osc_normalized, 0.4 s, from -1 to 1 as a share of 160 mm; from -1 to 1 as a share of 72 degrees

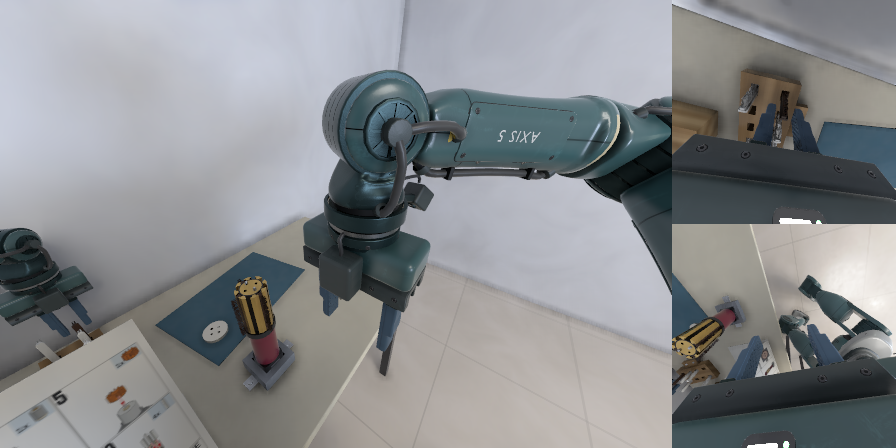R 287 -63 304, 0 1 -100, -71 -70 -1, 64. L 523 507 94, 0 0 -100, 76 -65 0, 24. Base. Head -9 29. Camera 119 -14 529, 86 -13 -49, -15 -99 0

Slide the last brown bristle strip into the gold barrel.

[0.000, 0.000, 0.000, 0.000, 0.000, 0.000, -0.16, 0.001, -0.001, -0.003, 0.000, 0.000, 0.000, 1.00, 0.000, 0.000, 0.000, 0.000, 0.000]
